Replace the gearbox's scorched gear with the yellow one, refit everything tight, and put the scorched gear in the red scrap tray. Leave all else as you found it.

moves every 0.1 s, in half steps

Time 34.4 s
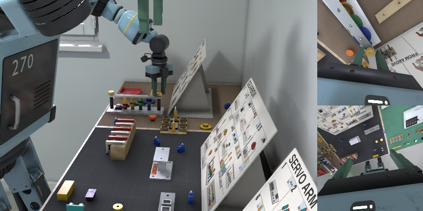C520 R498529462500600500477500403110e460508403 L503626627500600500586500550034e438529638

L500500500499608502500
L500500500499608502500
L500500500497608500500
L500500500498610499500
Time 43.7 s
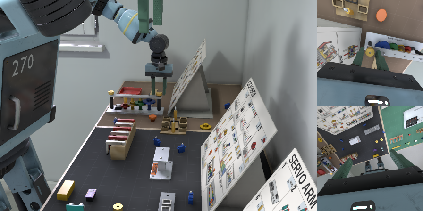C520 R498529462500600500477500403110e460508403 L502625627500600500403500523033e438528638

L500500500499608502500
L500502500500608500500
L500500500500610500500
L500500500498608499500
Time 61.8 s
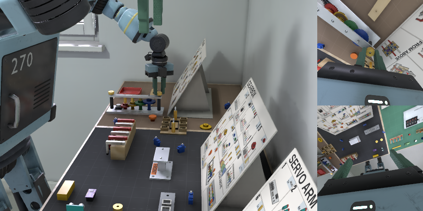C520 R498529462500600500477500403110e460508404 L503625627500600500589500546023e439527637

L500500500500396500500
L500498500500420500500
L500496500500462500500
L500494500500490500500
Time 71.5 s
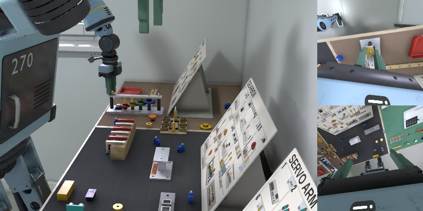C520 R498529462500600500477500403110e460508404 L451626632500600500544500590023e417501636

hold
L498500499500502500514
L498500499500502500511
hold
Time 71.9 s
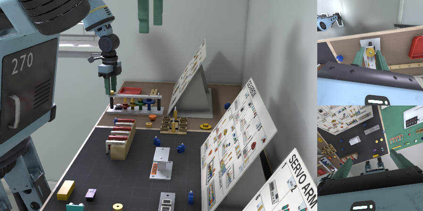C520 R498529462500600500477500403110e460508404 L451626632500600500545500590034e417501636

L500500500500500500500
L500500500500508500500
L500500500500546500500
L502500501500586500500
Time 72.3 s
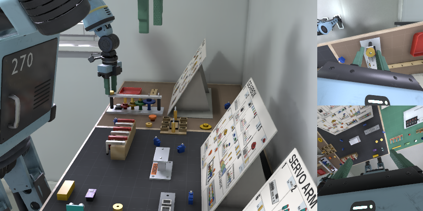C520 R498529462500600500477500403110e460508404 L450626632500600500557500582034e418501636

L502500501500604500500
L500500500499608502500e507498500
L500500500499610502500
L500500500500608500500
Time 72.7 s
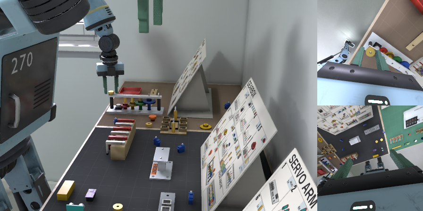C520 R498529462500600500477500403110e459507404 L451626632500600500599500515034e420500635

L500502500500608500500
L501500498499610502500
L500500500499608502500
L502500501500608500500e504498498
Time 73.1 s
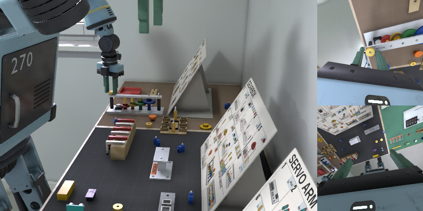C520 R498529462500600500477500403110e460508404 L451626632500600500579500438034e423499635

L500500500500608500500
L500500500499608502500
L500498500499608502500
L500500500499610502500
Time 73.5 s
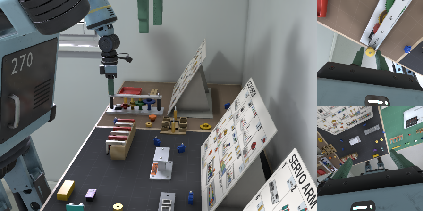C520 R498529462500600500477500403110e460508404 L451626632500600500508500400034e424498634

L500500500500610500500
L502500501500608500500
L500500500500608500500e506498499
L500500500499608502500
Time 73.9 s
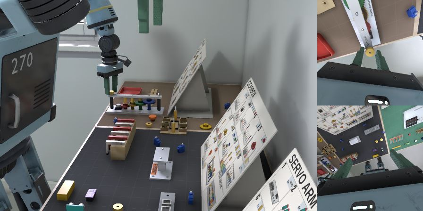C520 R498529462500600500477500403110e460508404 L451626632500600500432500426034e427497633

L500500500499608502500
L500500500500608500500
L500500500500608500500
L500500500500608500500
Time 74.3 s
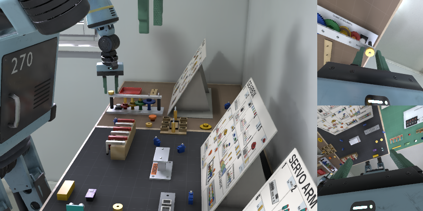C520 R498529462500600500477500403110e460508404 L451626632500600500400500499034e429496633

L500500503500608500500e507498497
L499500502499610502500
L500500500499610502500
L500500500500608500500
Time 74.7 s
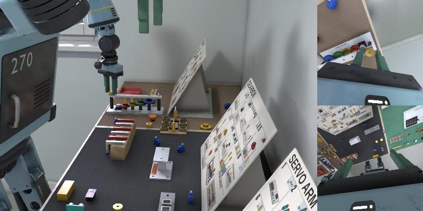C520 R498529462500600500477500403110e460508404 L450626632500600500432500573034e431496632

L500500500500608500500
L500500500499600502500
L501500498500564500500
Le494500501
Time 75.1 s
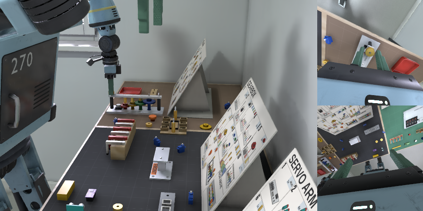C520 R498529462500600500477500403110e460508404 L451626632500600500493500600034e434495631

hold
L500500500
hold
L500500500500500500479
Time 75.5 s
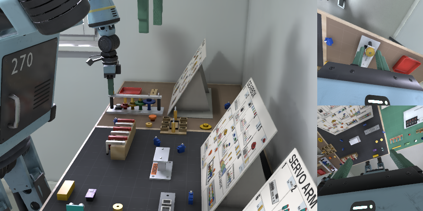C520 R498529462500600500477500403110e460508404 L451626632500600500494500600034e433495631

L500500500
hold
hold
L500500500500492500500
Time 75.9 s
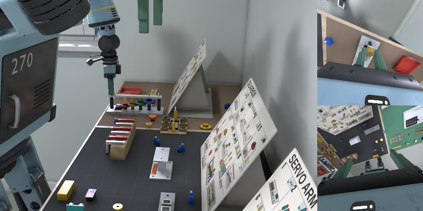C520 R498529462500600500477500403110e460508404 L451626632500600500494500600024e433495631

L500500500500456500500
L500500500500416500500
L500500500500398500500
L500500500500396500500
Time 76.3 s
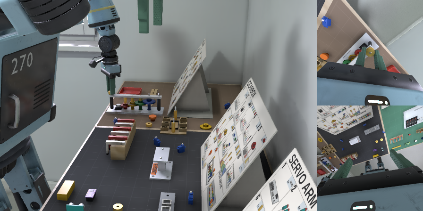C520 R498529462500600500477500403110e460508404 L451626632500600500445500583024e432496632

L500500500501396498500
L500500500501396498500
L500500500500394500500e484504505
L500500500500394500500
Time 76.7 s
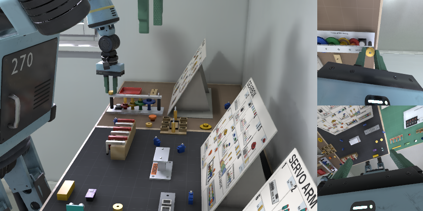C520 R498529462500600500477500403110e460508404 L451626632500600500402500519024e429496633

L500500500501396498500
L499500502501396498500
L499500502501394498500
L499500502501394498500
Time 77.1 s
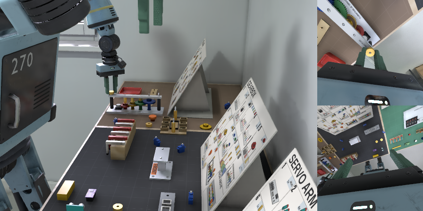C520 R498529462500600500477500403110e460508404 L451626632500600500418500443024e428497633

L500500500501396498500e485504504
L500500500501394498500
L500500500501394498500
L497500500501396498500
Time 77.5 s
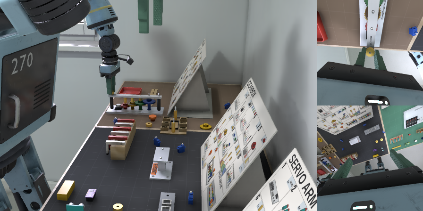C520 R498529462500600500477500403110e460508404 L451626632500600500484500401024e425498634

L497500500501396498500
L497500500501396498500
L498500499500394500500
L498500499500394500500e485506504
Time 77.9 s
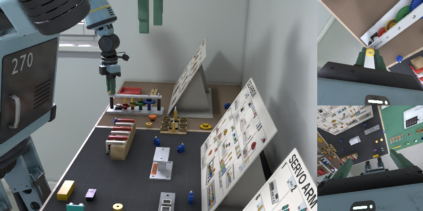C520 R498529462500600500477500403110e460508404 L451626632500600500559500419024e423498634

L498500499500396500500
L498500499500396500500
L498500499500394500500
L498500499500394500500
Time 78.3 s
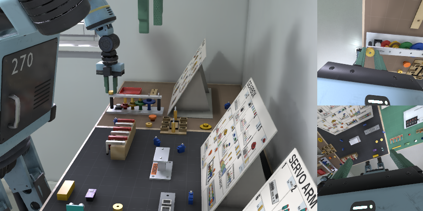C520 R498529462500600500477500403110e460508404 L451626632500600500599500486024e421499635

L498500499500394500500e488506503
L498500499502394501500
L498500499503396500500
L498500499501402498500
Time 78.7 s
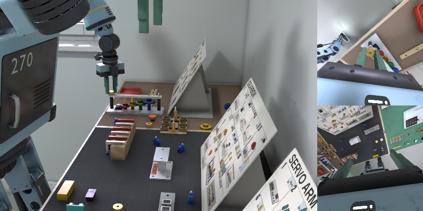C520 R498529462500600500477500403110e460508404 L451625632500600500580500560024e419500635

L498500499500438500500
L498500499500478500500
hold
hold
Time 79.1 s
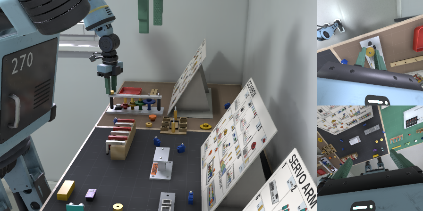C520 R498529462500600500477500403110e460508404 L451625632500600500560500580024e419500635

L498500499500502500515
L498500499500502500510
hold
hold
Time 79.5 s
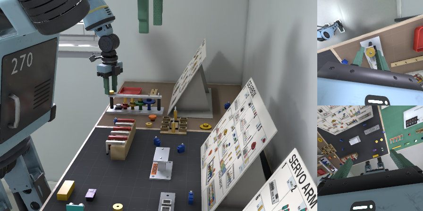C520 R498529462500600500477500403110e460508404 L450625632500600500560500580034e419500635

L502500501500508500500
L502500501500546500500e497500500
L500500500500586500500
L500500500499604502500
